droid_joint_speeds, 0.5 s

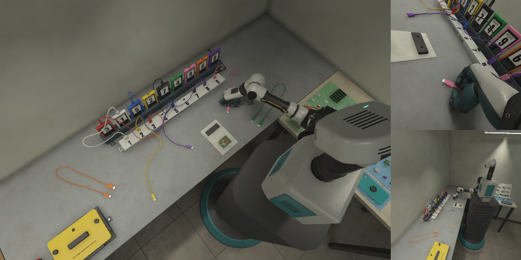R joints -8 33 110 50 -66 -16, 390 -294 -3, -6 12 -99, 89 46 0, 7, tips 17 31 106, 18 63 108, 6 44 74, -10 40 66, -22 39 60. Torso joints 423. Base. Camera 180 305 1143, 22 -31 -93, -80 -60 1

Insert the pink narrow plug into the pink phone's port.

[0.00, -0.01, -0.01, -0.01, 0.01, -0.02, 0.99, 0.000, 0.008, 0.001, 0.001, -0.007, 0.001, 0.000, 0.000, 0.000, 0.000, 0.000, 0.000, 0.000, 0.000, 0.000, 0.000, 0.000, 0.000, 0.000]
